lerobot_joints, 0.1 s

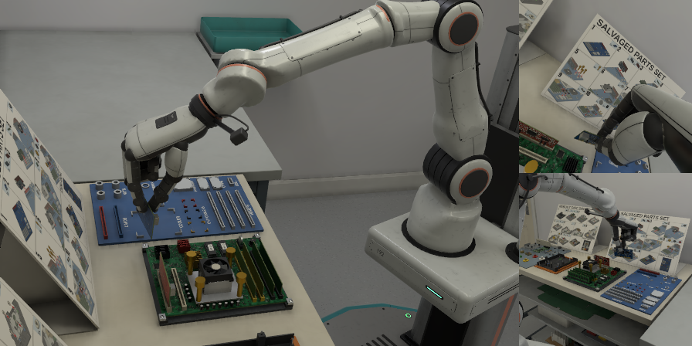R joints 16 14 95 -24 34 9, 712 -203 131, 7 -7 -99, 91 -41 10, 0, tips 22 57 176, 25 75 178, 9 64 89, -15 61 79, -32 59 72. Torso joints 357. Base. Camera 1209 690 791, -56 -66 -49, -80 60 11
{"j1.pos": 16.4, "j2.pos": 14.2, "j3.pos": 95.3, "j4.pos": -23.6, "j5.pos": 33.8, "j6.pos": 9.3, "grip.pos": 0, "thumb_x.pos": 21.6, "thumb_y.pos": 56.7, "thumb_z.pos": 176.2, "index_x.pos": 25.2, "index_y.pos": 74.7, "index_z.pos": 178.3, "middle_x.pos": 8.9, "middle_y.pos": 64.3, "middle_z.pos": 88.5, "ring_x.pos": -14.7, "ring_y.pos": 60.8, "ring_z.pos": 79.0, "little_x.pos": -31.7, "little_y.pos": 59.3, "little_z.pos": 71.9, "t1.pos": 356.5, "forward.pos": 0.0, "left.pos": 0.0, "turn_left.pos": 0.0}

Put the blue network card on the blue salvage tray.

{"j1.pos": 21.2, "j2.pos": 17.4, "j3.pos": 91.0, "j4.pos": -21.4, "j5.pos": 35.0, "j6.pos": 2.4, "grip.pos": 0, "thumb_x.pos": 24.8, "thumb_y.pos": 71.8, "thumb_z.pos": 171.2, "index_x.pos": 26.8, "index_y.pos": 58.6, "index_z.pos": 172.2, "middle_x.pos": 8.9, "middle_y.pos": 64.3, "middle_z.pos": 88.4, "ring_x.pos": -14.2, "ring_y.pos": 60.6, "ring_z.pos": 79.3, "little_x.pos": -31.0, "little_y.pos": 59.3, "little_z.pos": 71.7, "t1.pos": 356.5, "forward.pos": 0.1, "left.pos": 0.1, "turn_left.pos": 0.0}
